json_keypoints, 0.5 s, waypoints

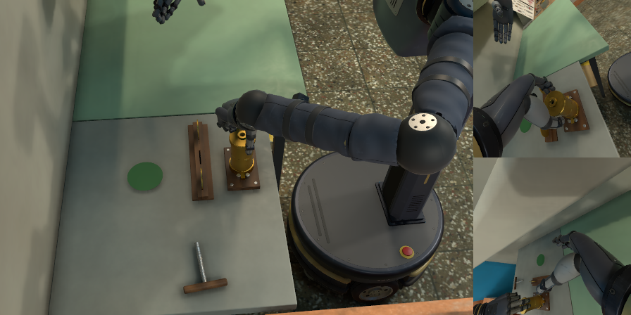R 600 -81 254, 7 96 -29, 91 -18 -38, 96, tips 15 -12 123, 21 106 124, 4 106 125, -13 107 122, -28 104 102. L 481 219 121, 0 0 -100, -22 98 0, 63, tips 15 -8 125, 24 -86 126, 6 -86 126, -10 -39 64, -21 -39 58. Camera 593 1014 1057, -8 -62 -78, -99 11 1
{"right": {"points": [591.9, -195.5, 287.9, 547.6, -70.4, 275.5, 653.1, -91.2, 231.8], "thumb": [14.9, -12.0, 123.1], "index": [21.1, 105.6, 124.2], "middle": [3.9, 106.3, 125.3], "ring": [-12.6, 106.7, 121.6], "little": [-28.1, 104.3, 102.2]}, "left": {"points": [481.2, 218.6, 241.3, 471.8, 259.7, 121.5, 489.8, 178.4, 121.1], "thumb": [15.5, -7.6, 124.6], "index": [24.0, -85.6, 125.7], "middle": [5.8, -86.1, 125.9], "ring": [-9.8, -39.4, 64.4], "little": [-21.3, -38.7, 58.0]}}

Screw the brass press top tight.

{"right": {"points": [592.1, -195.8, 287.8, 548.0, -70.7, 275.4, 653.4, -91.5, 231.7]}, "left": {"points": [480.6, 217.4, 242.1, 449.7, 246.1, 122.3, 510.9, 189.7, 121.9], "thumb": [15.4, -7.9, 124.6], "index": [23.9, -85.5, 125.7], "middle": [5.8, -85.4, 126.0], "ring": [-9.8, -40.4, 65.9], "little": [-21.4, -38.3, 59.3]}}
